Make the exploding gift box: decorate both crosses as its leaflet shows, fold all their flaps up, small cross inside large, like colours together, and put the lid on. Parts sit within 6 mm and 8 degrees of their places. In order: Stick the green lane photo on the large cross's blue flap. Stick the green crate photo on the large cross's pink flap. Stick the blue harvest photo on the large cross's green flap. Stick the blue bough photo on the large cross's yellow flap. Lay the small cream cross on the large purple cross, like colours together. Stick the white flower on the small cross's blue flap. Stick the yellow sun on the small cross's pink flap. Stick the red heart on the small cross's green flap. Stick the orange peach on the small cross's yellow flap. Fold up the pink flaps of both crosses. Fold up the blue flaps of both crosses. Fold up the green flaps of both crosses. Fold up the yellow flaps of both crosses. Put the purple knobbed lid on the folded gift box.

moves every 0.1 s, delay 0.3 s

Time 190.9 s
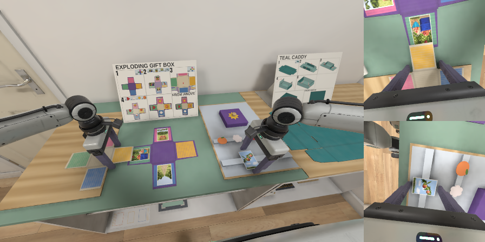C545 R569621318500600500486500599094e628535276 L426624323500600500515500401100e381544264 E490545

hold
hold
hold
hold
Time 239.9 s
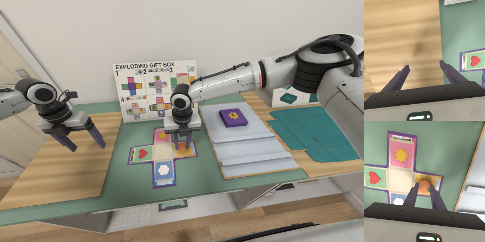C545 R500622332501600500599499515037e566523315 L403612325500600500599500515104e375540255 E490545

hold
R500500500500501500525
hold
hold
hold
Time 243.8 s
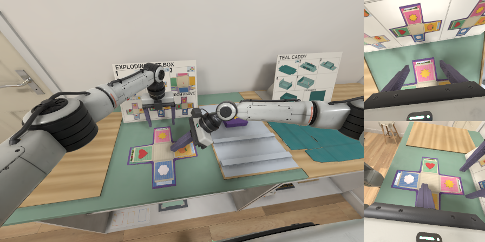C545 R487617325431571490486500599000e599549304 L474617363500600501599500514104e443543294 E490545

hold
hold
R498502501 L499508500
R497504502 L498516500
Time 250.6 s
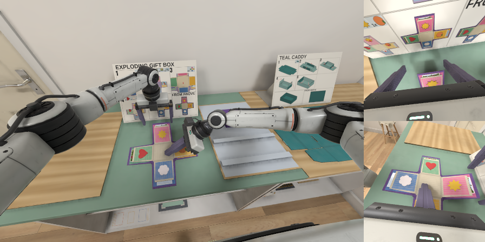C545 R483622325430570490486499599000e596552305 L464619369498599511599500514128e432545293 E490545

L500489490498500500500
L501483490496500499500
L501479487494500499500
L502478484493500499500
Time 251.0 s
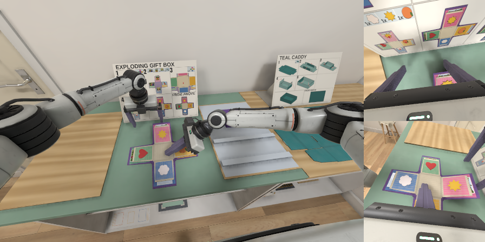C545 R483622325430570490486499599000e596552305 L455619365498599512599500514128e421544291 E490545

L503480479494500499500
L504483474495500500500
L504489467497500500500e476492492
L505495463
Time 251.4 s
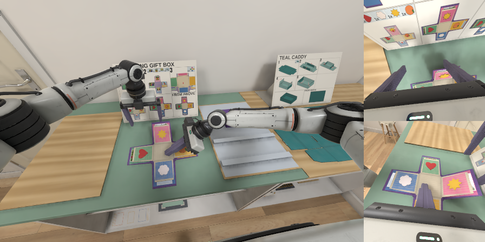C545 R483622325430570490486499599000e596552305 L456609359500600504599500514128e418540291 E490545

L504500463
L505504465
L504510468
L503513472
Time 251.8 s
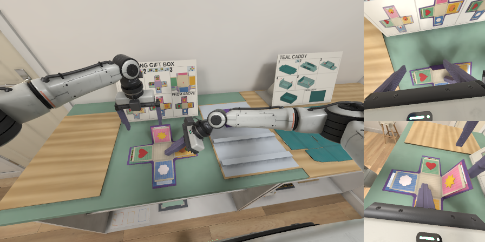C545 R483622325430570490486499599000e597552305 L458604344500600501599500514128e407537286 E490545

L502509484
L501503495
hold
hold
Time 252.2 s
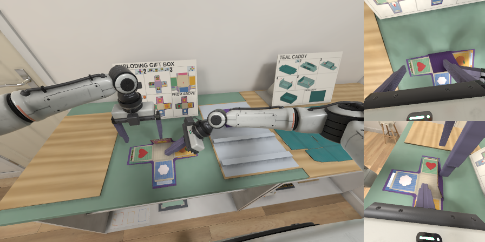C545 R483622325430570490486499599000e597552305 L460608331500600501599500514128e401540283 E490545

hold
hold
hold
hold
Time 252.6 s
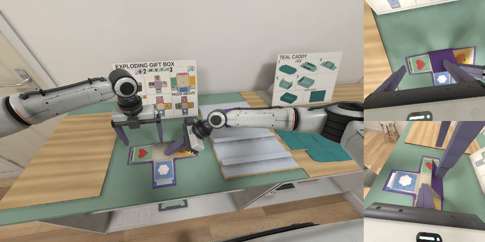C545 R483622325430570490486499599000e597552305 L460608331500600500599500514128e401540283 E490545

hold
L500501501
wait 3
L498496510
L497491520
L497490527
L496493531
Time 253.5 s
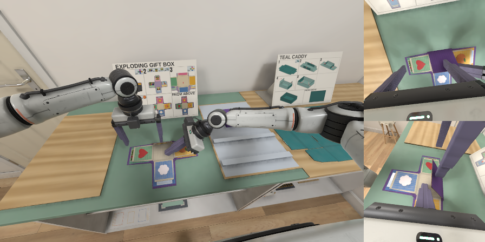C545 R483622325430570490486499599000e597552305 L460608331500600500599500514128e402540283 E490545

L495498536
L494500540e528496512
L495494537e528492510
L496486530503500500500
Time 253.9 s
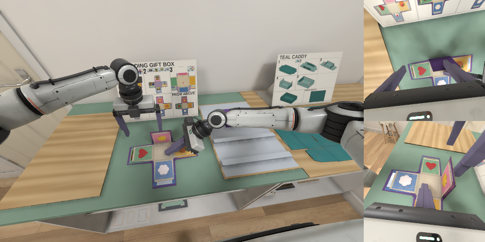C545 R483622325430570490486499599000e597552305 L458604344500600500599500514128e410538288 E490545

R500499501 L498483515
R500494503 L501484500
R498492512 L508489483
R497494521 L513494467500500501500
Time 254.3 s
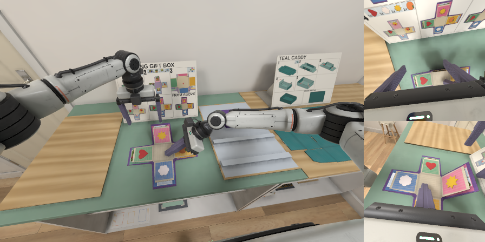C545 R483623325430570490486499599000e596552305 L456602358501600501599499514128e420536291 E490545

R497498521 L517498455e476499491
R498500518 L520500448e479499492
R499500510 L522500445498500499500e481500491
L522501444
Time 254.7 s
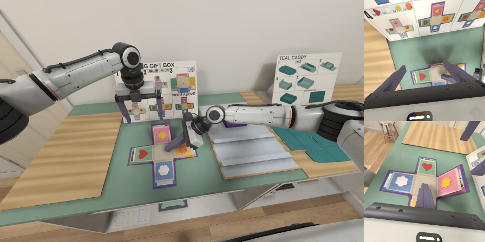C545 R482620331430571490486500599000e593553307 L460597347500600502599500514128e411535288 E490545

R500499500500501500500 L522501444
L523500444498500500500
L522501445
L522504447497500499500e504500502
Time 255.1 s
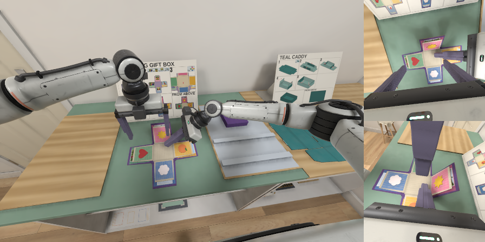C545 R481619335430571490486500599000e592552307 L470596324500600502599500514128e405534285 E490545

L519516456e507505504
Re499501500 L514529469e508516504
L508538486e507522502
L502540499499500500500
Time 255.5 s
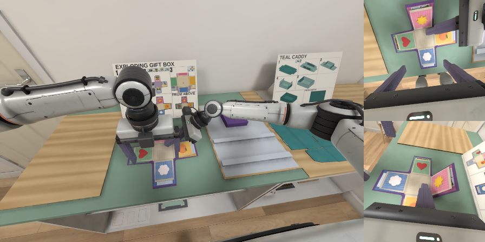C545 R481619335430571490486500599000e593552307 L480598301501600500599499514128e406535286 E490545

L499531503
R500501500 L500519501
L500508501
L500502500
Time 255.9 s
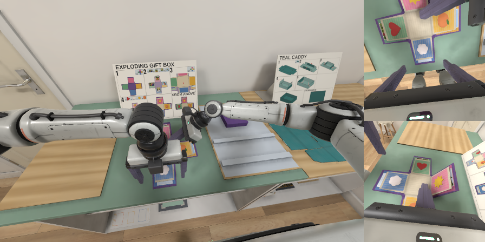C545 R481620335430571490486500599000e593553307 L482614295500600499599500514128e408544286 E490545

L500500500
hold
hold
hold
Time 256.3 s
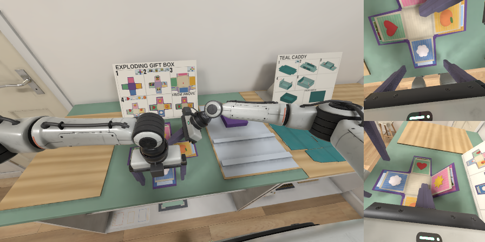C545 R481620335430571490486500599000e593553307 L483618296500600499599500514128e408545286 E490545

hold
L500499500
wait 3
R500502500500499500500 L501509499500500500476
R501505500 L501517499500499500500
L501519499
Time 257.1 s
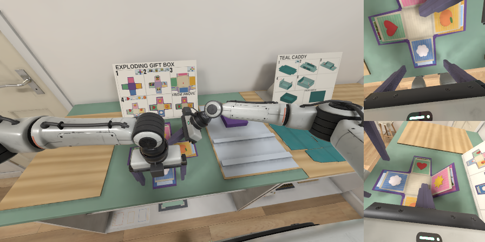C545 R481620335430571490486500599000e592553307 L483617296500600499599500514128e408545286 E490545

L501516499
L500509500
L500503500
hold
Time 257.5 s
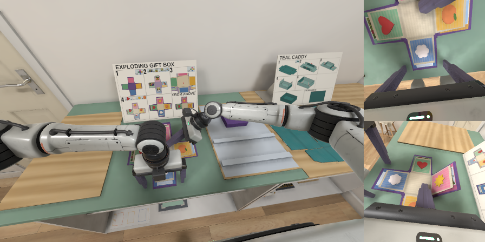C545 R482621335430571490485500599000e592554307 L483625295500600499599500515104e409550285 E490545

hold
hold
hold
L500503500499500500483
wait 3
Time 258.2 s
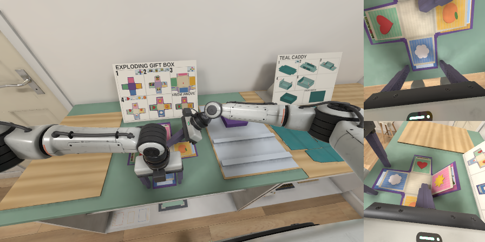C545 R482621335430571490485500599000e592554307 L483625295500600499599500515104e409550285 E490545

L500502500
R500501500 L500500500
R500502500 L500498500500500500496
R500503500e499498501 L500496500
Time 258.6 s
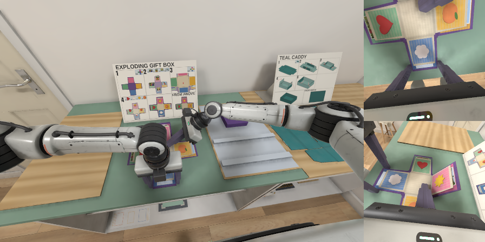C545 R482621335430571490485500599000e592554307 L483625295500600499599500515090e409550285 E490545

R500504500 L500493500
R500506500 L500491501
R500506500 L500492501
R500506500
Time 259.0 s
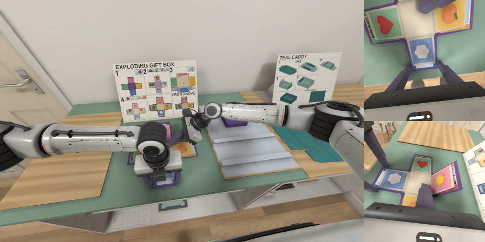C545 R482622335430571490485500599000e592554307 L483623295500600499599500515090e409549285 E490545

L500499500
hold
hold
L500500500500500500490
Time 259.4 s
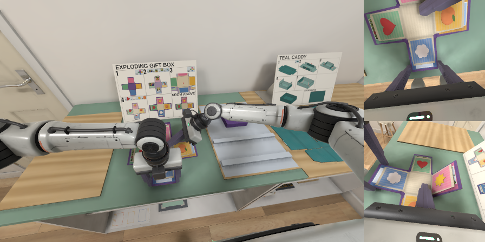C545 R481622335430570490485500599000e592554307 L483621296500600499599500515089e409548286 E490545

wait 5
L500497501
L500492502
L499487505
L499484507
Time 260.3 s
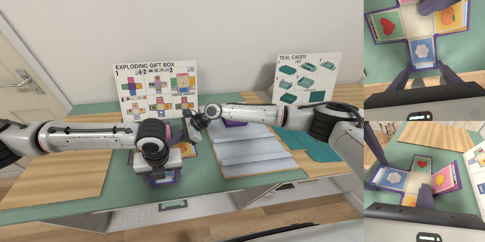C545 R481622335430570490485500599000e592554307 L483621296500600499599500515089e409548286 E490545

L499484510
L498484513e498487501
L498485515
L498488516
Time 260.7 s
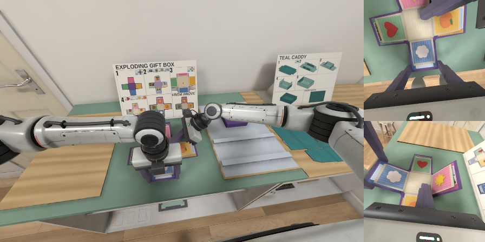C545 R481622335430570490485500599000e592554307 L483615298500600499599500515089e409544286 E490545

L498491514
L498494512
L499497507
L500500502
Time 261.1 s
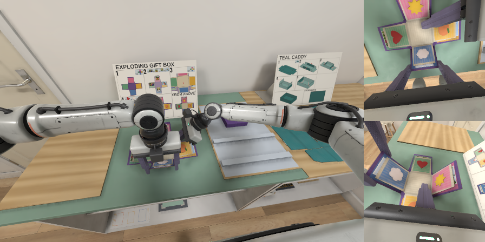C545 R481622335430570490485500599000e592554307 L482609304500600498599500515089e409540287 E490545

L501504495
L502510486500500499500
L502511485
hold
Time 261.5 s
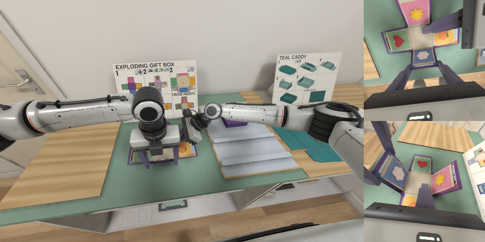C545 R481622335430570490485500599000e592554307 L481608306500600499599500515089e409540287 E490545

hold
L500500500
hold
L500500500500500500539
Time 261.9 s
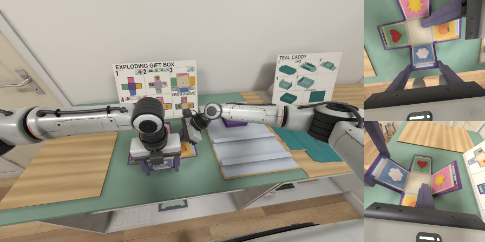C545 R481622335430570490485500599000e592554307 L482611301500600499599500515089e408542287 E490545

hold
hold
hold
hold
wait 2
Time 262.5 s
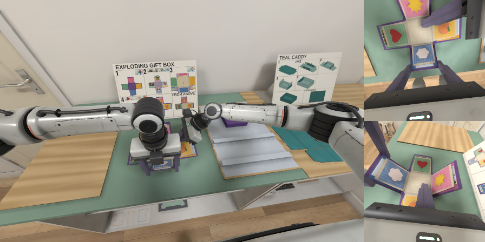C545 R481622335430570490485500599000e592554307 L482611301500600499599500515104e408542287 E490545

hold
L501505492
L503513475501500500500
L496518466
L483517469
